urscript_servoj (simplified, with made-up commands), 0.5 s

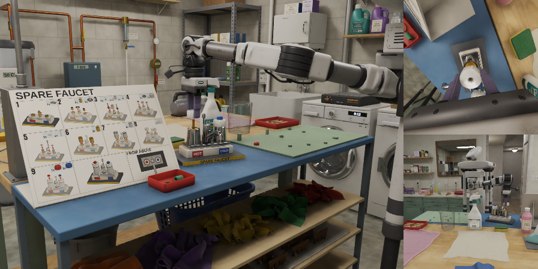R joints -79 101 87 68 81 97 109, 686 440 1025, 0 0 -100, 99 -15 0, 43. Torso joints 651. Base. Camera -339 1082 1208, 82 -54 -21, -55 -84 1
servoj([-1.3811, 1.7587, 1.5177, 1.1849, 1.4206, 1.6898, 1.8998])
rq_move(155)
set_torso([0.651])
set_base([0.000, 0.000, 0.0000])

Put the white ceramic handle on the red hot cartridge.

servoj([-1.3852, 1.7447, 1.5262, 1.1955, 1.4294, 1.6757, 1.8957])
rq_move(166)
